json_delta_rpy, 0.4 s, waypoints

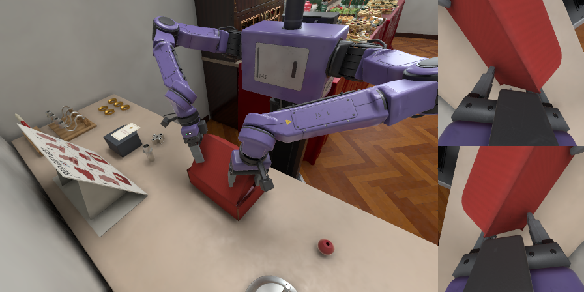R 503 -86 912, 2 21 -98, 80 59 14, 67. L 521 106 911, -2 -20 -98, -68 72 -13, 69. Base. Camera 835 312 1393, -55 -51 -67, -62 78 -9

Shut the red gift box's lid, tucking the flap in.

{"right": {"position": {"x": 0.2, "y": -0.1, "z": -1.1}, "rotation": {"roll": -0.2, "pitch": 0.1, "yaw": 0.1}, "grip": 0.71}, "left": {"position": {"x": -1.1, "y": 4.6, "z": 48.7}, "rotation": {"roll": -0.3, "pitch": -0.3, "yaw": 0.5}, "grip": 0.96}}
